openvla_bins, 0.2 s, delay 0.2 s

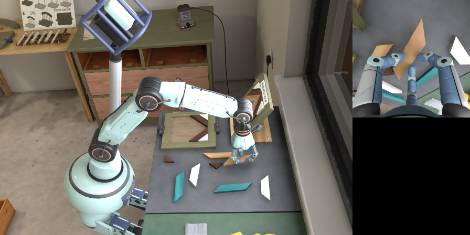R 276 168 1554, 11 75 65, 10 64 -76, 27, tips 0 -23 146, 17 11 145, -16 11 144. Base. Camera 1226, -11 -75 -65

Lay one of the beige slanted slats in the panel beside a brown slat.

97 112 151 121 79 87 22 128 128 128 128 128 128 128 128 128 128 128 128
